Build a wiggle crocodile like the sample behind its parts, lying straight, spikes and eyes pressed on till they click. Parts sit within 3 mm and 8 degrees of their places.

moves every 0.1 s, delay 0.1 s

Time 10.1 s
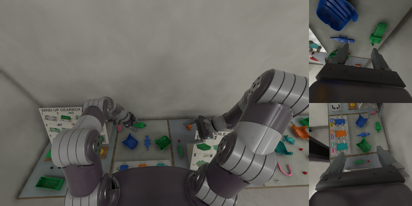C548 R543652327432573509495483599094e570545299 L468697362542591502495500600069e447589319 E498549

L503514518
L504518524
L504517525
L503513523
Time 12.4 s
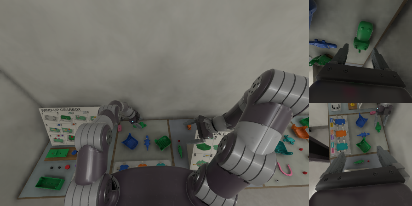C549 R543652327432573509495484599094e570545299 L473714379542591501497500600069e450611329 E498549

L504514500
L502509500
L501504499
hold
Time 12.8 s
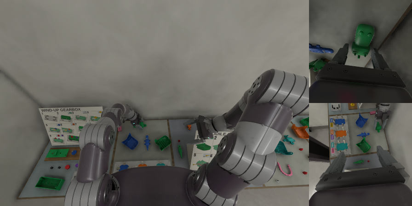C549 R543652327432573509495483599094e570545299 L475720379542591501497500600069e451618330 E498549

hold
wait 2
L499499499500500500460
L499499499500500500460
L500499499500500500460
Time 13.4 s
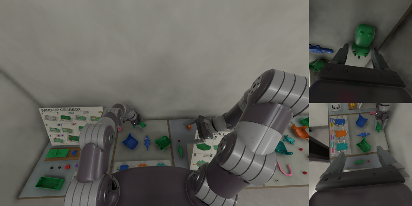C549 R543652327432573509495484599094e570545299 L475720379542591501497500600068e451618330 E498549

L500499499500500500490
L500497499500500500490
L500492499500500500490
L499485497
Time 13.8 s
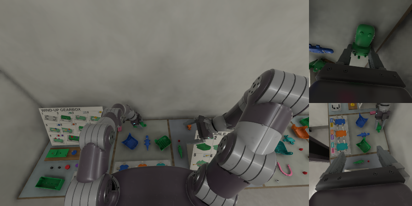C549 R543652327432573509495484599094e570545299 L475720379542591501497500600050e451618330 E498549

L499479494500499500500
L499474491500496500500
L500470488499492501500
L501465488499488501500
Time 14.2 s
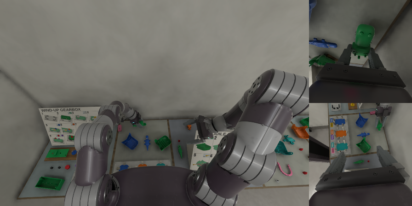C549 R543652327432573509495484599094e570545299 L475712377541591503494499600050e451608328 E498549

L503459491499484501500
L504456492499482501500
L504455493499482500500
L504455494500482500500
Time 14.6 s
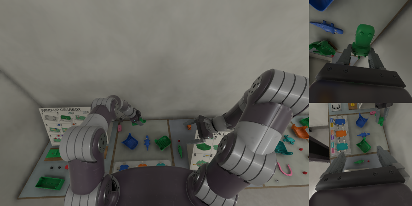C549 R543652327432573509495484599094e570545299 L475698374538592510475499597050e453589321 E498549

L504454494500481499500
L503454493500481499500
L503454493500481499500
L504454494500481499500
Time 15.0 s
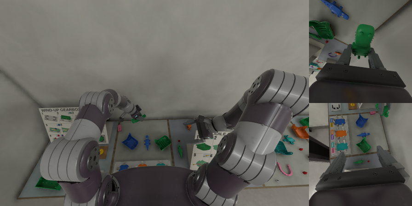C549 R543652327432573509495484599094e570545299 L477678371534592521450499586050e455572311 E498549

L503454494499481499500
L503456492499481499500
L504457491500481499500
L507464487500481500500
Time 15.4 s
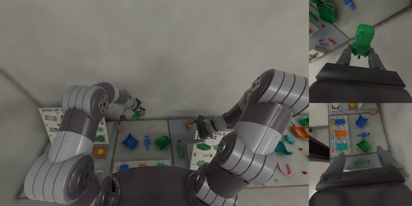C548 R543652327432573509495484599094e570545299 L478657368527591531425499566050e457556300 E498549

L510474480500481500500
L514484473500482500500
L517493469500482500500
L518498467499483499500
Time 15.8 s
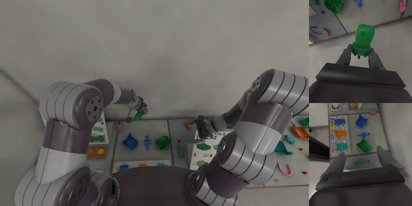C548 R543652327432573509495484599094e570545299 L483645360517591538410499543050e460545289 E498549

L519501465499484499500
L519502465500483500500e507500479
R499499499e500500500 L518504465500483500500e508503482
L517506467500484499500e508503487
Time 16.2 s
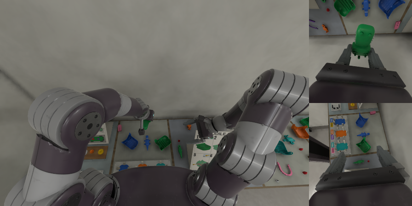C548 R543652327432573509495484599094e569545299 L491645346507591541402499519050e464543280 E498549

L514506474500487499500e508501493
L509505483499491500500
L504503491499495500500
hold
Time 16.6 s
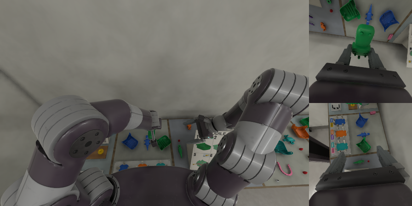C548 R543652328432573509495484599094e569545300 L497647336500591542400499501050e467543276 E498549

hold
hold
L499499499
B497500500
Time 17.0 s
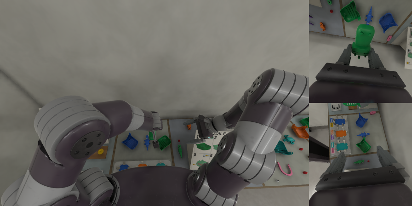C548 R543652328432573509495483599094e569545299 L498648335499591542400499498050e468544275 E498549

B487500500
B472500500
B457500500
B448500500
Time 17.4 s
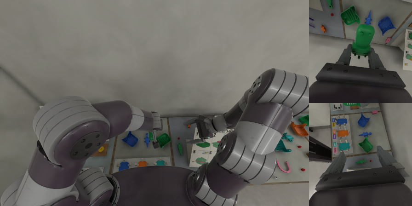C549 R543652326432573509495484599094e569545298 L498648333499591541400499498050e467544274 E498549

B444500500
B446500500
B453500500
B465500499
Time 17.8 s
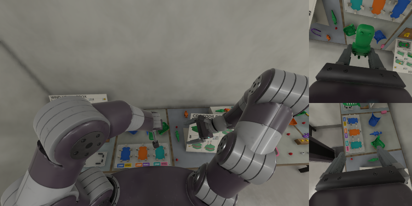C548 R543651328432573509495483598094e569545304 L498647335499591542400499498050e467544280 E498549

B480500499
hold
B501497500
B502492500
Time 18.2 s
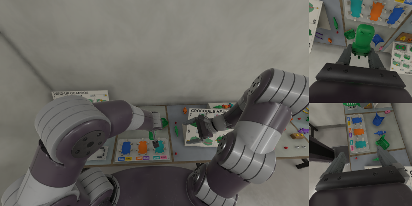C548 R543651329432573509495483598094e569545302 L498647336499591542400499498050e468544278 E498549

B501487501
B500482500
B499477500
B500473500
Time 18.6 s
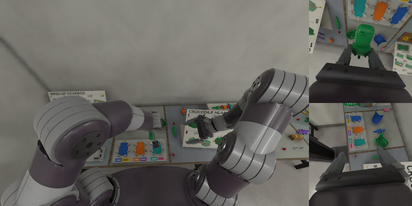C549 R543652327432573509495484599094e570545299 L498648335499591542400500498050e468544275 E498549

B500470500
B501466500
B501461500
B501457500
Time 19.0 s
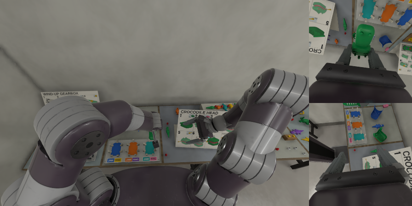C548 R543652328432573509495483599094e570545299 L498648335499591542400500498050e468544275 E498549

B500454500
B500451500
B501447500
B501444500
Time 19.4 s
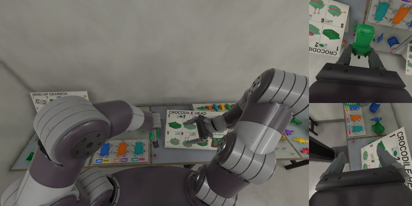C548 R543652328432573509495483599094e567545299 L498648335499591542400499498050e465544275 E498549

B501441500
B501438500
B501435500
B501434500
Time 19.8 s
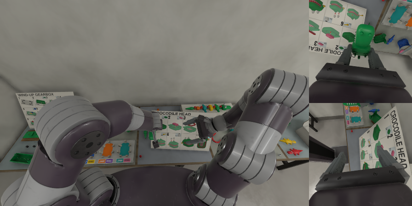C548 R543652328432573509495484599094e570545299 L498648335499591542400500498050e468544275 E498549

B501432500
B501430500
B500429500
B500428500
